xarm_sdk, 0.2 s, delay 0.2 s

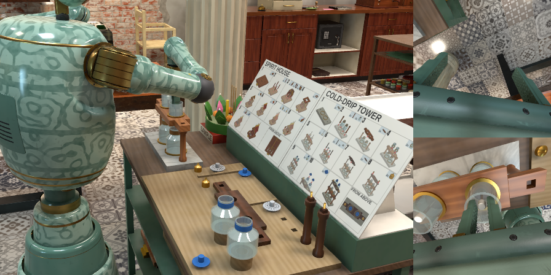R 493 -26 975, 0 1 -100, -47 -88 0, 18. L 375 397 1064, 0 0 -100, -43 90 0, 110. Base. Camera -686 -1237 1520, 69 62 -37, 67 -74 2
right.set_servo_cartesian([492.9, -25.8, 975.0, -179.9, 0.4, -28.2])
right.set_gripper_position(139)
left.set_servo_cartesian([375.1, 397.3, 1063.8, -179.9, 0.0, -154.7])
left.set_gripper_position(850)
base.move(0.0, 0.0, 0.0)

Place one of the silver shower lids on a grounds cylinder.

right.set_servo_cartesian([492.3, -52.5, 1014.5, -179.8, 0.3, -28.2])
left.set_servo_cartesian([375.0, 397.3, 1063.8, -179.9, 0.0, -154.7])
base.move(0.0, -0.1, 0.0)
